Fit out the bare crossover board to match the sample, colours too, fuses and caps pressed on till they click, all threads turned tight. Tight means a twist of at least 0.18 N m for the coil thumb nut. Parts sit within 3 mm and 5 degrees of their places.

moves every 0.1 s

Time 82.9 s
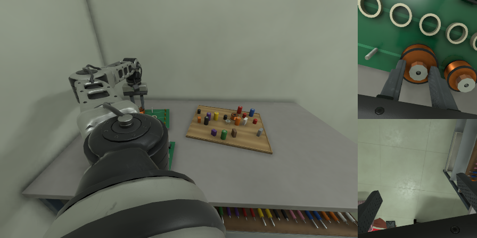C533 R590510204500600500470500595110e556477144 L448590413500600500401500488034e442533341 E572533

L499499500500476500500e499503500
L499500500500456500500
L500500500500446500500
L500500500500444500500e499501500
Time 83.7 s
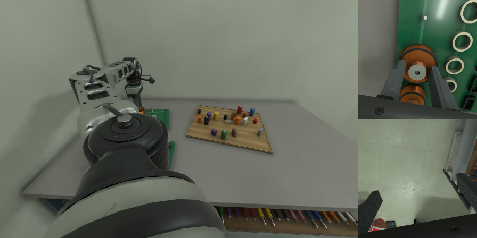C533 R590509204500600500470500595110e556477144 L448589413500600500505500400034e442534341 E572533

L500501500500444500500
L500500500500444500500e499501500
L500500500500444500500
L500500500501444500500
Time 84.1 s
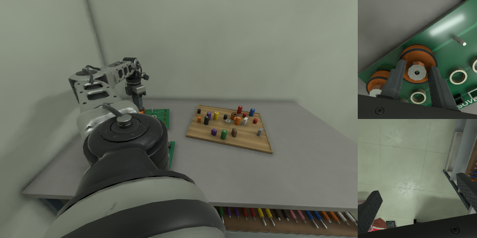C533 R590509204500600500470500595110e556477144 L448589413500600500578500437034e442534341 E572533

Re500499500 L500500500501444500500e499501499
L500500500500444500500
L500500500500443499500
L500500500500444500500e500501500
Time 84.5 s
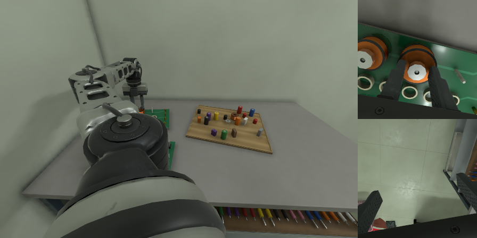C533 R590509204500600500470500595110e556477144 L448589413500600500598500517034e441534340 E572533

L500500500500444500500
L500500500500444500500
L500500500500444500500e499500500
L500500500500444500500
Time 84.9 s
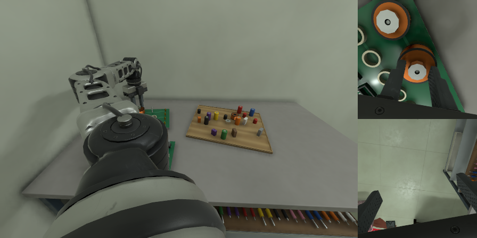C533 R589509204500600500470500595110e556477144 L448589413500600500552500585034e442534341 E572533

L500500500500444500500e499501500
L500500500500444500500
L500500500500444500500
Re500499500 L500500500500444500500e500502500
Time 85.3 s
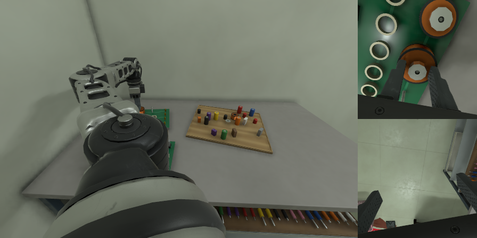C533 R590509204500600500470500595110e556477144 L448589413500600500471500596034e442534341 E572533

L500500500500444500500
L501500500500448500500
L500500500500467500500
L500500500500488500466
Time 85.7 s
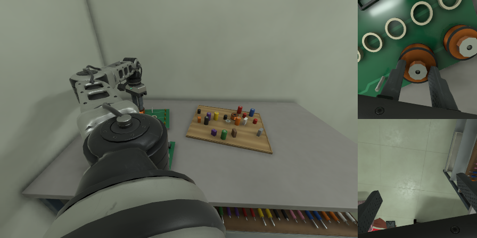C533 R590509204500600500470500595110e556477144 L448589413500600500421500562032e442534341 E572533

hold
hold
hold
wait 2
Re500499500 L500500500500523500500e499503499
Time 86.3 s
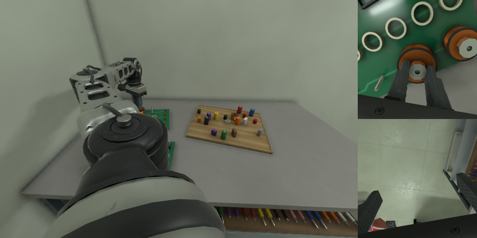C533 R590509204500600500470500595110e556477144 L448589413500600500424500565023e442534341 E572533

L500500500500545500500
L500500500500553500500
L500500500500554500500
Re500499500 L500500500500554500500e499502499
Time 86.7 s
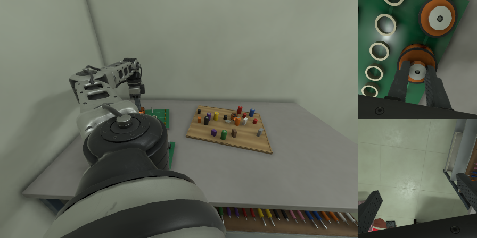C533 R590510204500600500470500595110e556477144 L448590413500600500493500600023e442534341 E572533

L500500500500554500500
L500500500500554500500
L500500500500554500500
L500500500500554500500e501502500
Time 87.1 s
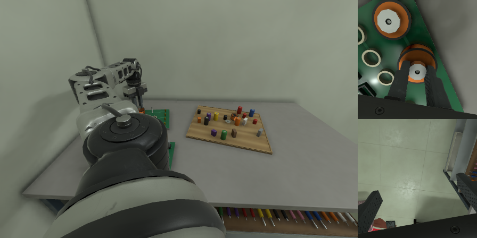C533 R590510204500600500470500595110e556477144 L448590412500600500568500573023e441534340 E572533

L500500500500554501500
L500500500500553501500
L500500500500553500500
L500500500500554500500e502502500
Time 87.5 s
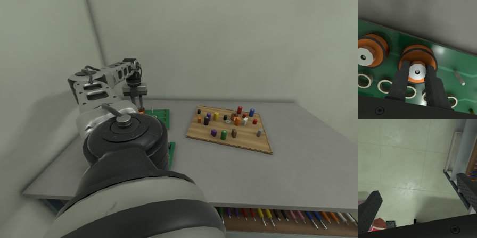C533 R590510204500600500470500595110e556477144 L448590412500600500599500512023e441534340 E572533

L500500500500554501500
L501500500500554501500
L501500500500554501500
L501500500499554500500e501501501
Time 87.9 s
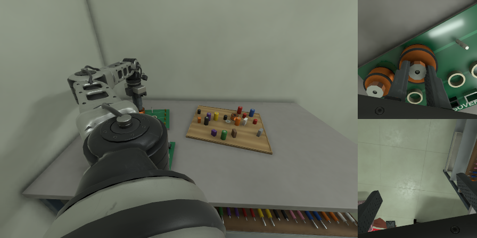C533 R590510204500600500470500595110e556477144 L448590412500600501571500429023e441534340 E572533

L501501500499555500500
L501501500500555500500
Re500499500 L501501500500552500500e500502500
L500500500500533500500
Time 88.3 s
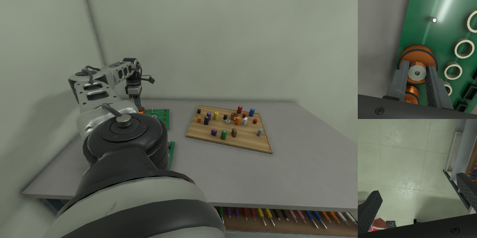C533 R590509204500600500470500595110e556477144 L449590413500600500503500400025e441534340 E572533

L500500500500512500500
hold
hold
L499500500500500500513
hold
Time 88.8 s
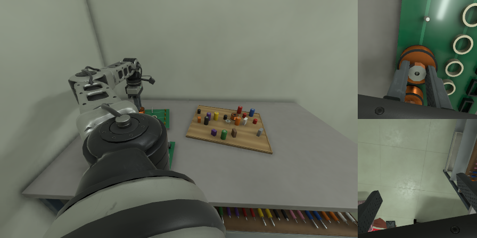C533 R590510204500600500470500595110e556477144 L449590413500600500499500400024e441534340 E572533

hold
hold
L500496500
L500488500
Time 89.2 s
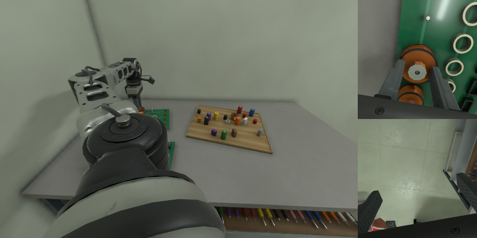C533 R590510204500600500470500595110e556477144 L448589413500600500499500400037e441534340 E572533

L503483499
L510482499500499499500
L524486499500497498500
L543494498500495496500
